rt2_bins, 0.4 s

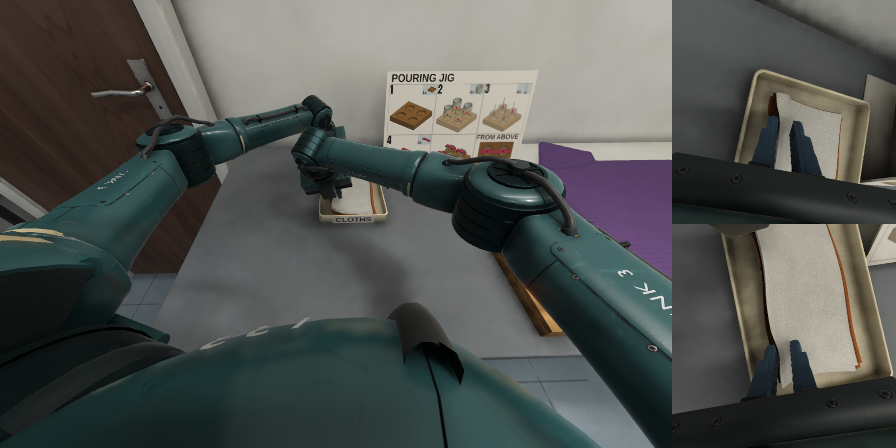R 544 162 46, 46 -6 -89, 31 -92 22, 16. L 705 216 47, 49 -4 -87, 30 -93 22, 16. Base. Head 17 49. Camera 104 23 450, 63 19 -75, 29 -96 0

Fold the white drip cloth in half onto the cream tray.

0 123 140 136 133 130 128 209 124 140 136 132 129 130 209 128 128 128 128 128
